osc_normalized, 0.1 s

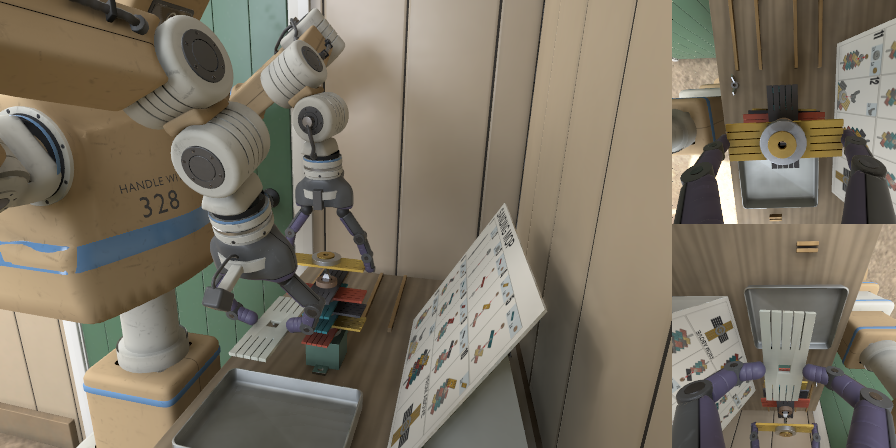R 332 -193 192, 2 34 -94, -100 6 0, 37, tips 0 -27 130, 0 27 130. L 334 37 189, 0 11 -99, 100 -1 0, 125, tips 0 73 147, 0 -69 147. Base. Camera 522 -631 465, -24 93 -29, 97 25 0

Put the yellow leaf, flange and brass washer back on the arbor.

[0.000, 0.000, 0.000, 0.000, 0.000, 0.000, 0.65, 0.000, 0.000, 0.000, 0.000, 0.000, 0.000, 0.000, -0.004, -0.041, 0.000, 0.000, 0.000, -0.75, 0.000, 0.000, 0.000, 0.000, 0.000, 0.000, 0.000, 0.000, 0.000]
